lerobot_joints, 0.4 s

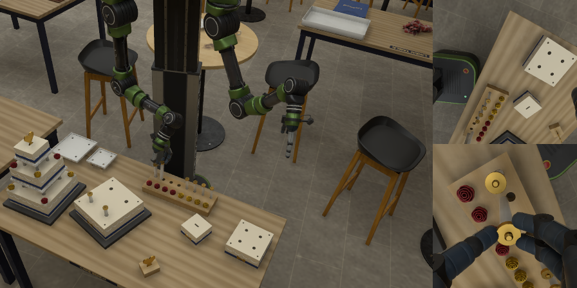R joints -54 -8 100 -40 -94 -87, 330 5 885, 1 1 -100, -76 65 0, 13, tips 0 -15 144, 12 15 146, -12 17 146. L joints 49 23 116 29 -107 151, 439 550 1194, 0 0 -100, 100 4 0, 126, tips 0 75 145, 12 -74 147, -12 -74 147. Torso joints 768. Base. Camera 1756 305 2293, -75 -2 -66, -10 99 7
{"right_j1.pos": -54.3, "right_j2.pos": -7.6, "right_j3.pos": 99.7, "right_j4.pos": -40.0, "right_j5.pos": -94.5, "right_j6.pos": -87.1, "right_grip.pos": 11, "right_thumb_x.pos": 0.0, "right_thumb_y.pos": -14.5, "right_thumb_z.pos": 143.7, "right_index_x.pos": 11.5, "right_index_y.pos": 15.3, "right_index_z.pos": 145.7, "right_middle_x.pos": -11.5, "right_middle_y.pos": 16.8, "right_middle_z.pos": 145.8, "left_j1.pos": 48.6, "left_j2.pos": 23.5, "left_j3.pos": 116.5, "left_j4.pos": 29.2, "left_j5.pos": -107.5, "left_j6.pos": 150.9, "left_grip.pos": 100, "left_thumb_x.pos": 0.0, "left_thumb_y.pos": 75.2, "left_thumb_z.pos": 145.4, "left_index_x.pos": 11.5, "left_index_y.pos": -74.1, "left_index_z.pos": 146.5, "left_middle_x.pos": -11.5, "left_middle_y.pos": -74.1, "left_middle_z.pos": 146.5, "t1.pos": 767.8, "forward.pos": 0.0, "left.pos": 0.0, "turn_left.pos": 0.0}

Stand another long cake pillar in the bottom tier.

{"right_j1.pos": -38.0, "right_j2.pos": -9.2, "right_j3.pos": 108.7, "right_j4.pos": -39.0, "right_j5.pos": -90.4, "right_j6.pos": -103.6, "right_grip.pos": 0, "right_thumb_x.pos": 0.0, "right_thumb_y.pos": 3.9, "right_thumb_z.pos": 135.0, "right_index_x.pos": 11.5, "right_index_y.pos": 0.3, "right_index_z.pos": 139.7, "right_middle_x.pos": -11.5, "right_middle_y.pos": 0.8, "right_middle_z.pos": 139.8, "left_j1.pos": 48.6, "left_j2.pos": 23.5, "left_j3.pos": 116.5, "left_j4.pos": 29.2, "left_j5.pos": -107.5, "left_j6.pos": 150.9, "left_grip.pos": 100, "left_thumb_x.pos": 0.0, "left_thumb_y.pos": 75.2, "left_thumb_z.pos": 145.4, "left_index_x.pos": 11.5, "left_index_y.pos": -74.1, "left_index_z.pos": 146.5, "left_middle_x.pos": -11.5, "left_middle_y.pos": -74.1, "left_middle_z.pos": 146.5, "t1.pos": 767.8, "forward.pos": 0.0, "left.pos": 0.0, "turn_left.pos": 0.0}
